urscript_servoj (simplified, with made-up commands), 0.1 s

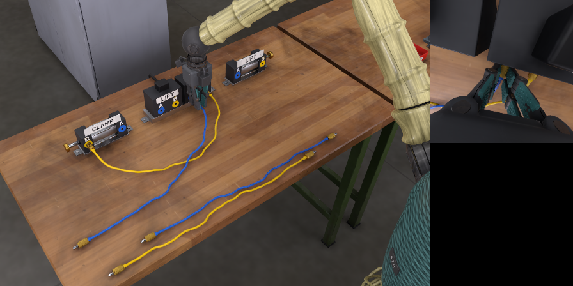R joints 152 37 -12 95 -33 -52 45, 680 -616 50, -1 1 -100, -80 -60 0, 14. Torso joints 509. Camera 617 561 1069, 0 -69 -72, -100 -1 1
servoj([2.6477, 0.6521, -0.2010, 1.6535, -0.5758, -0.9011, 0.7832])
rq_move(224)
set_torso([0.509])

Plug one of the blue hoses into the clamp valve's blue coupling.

servoj([2.6420, 0.6534, -0.1984, 1.6437, -0.5759, -0.9024, 0.7791])
rq_move(255)
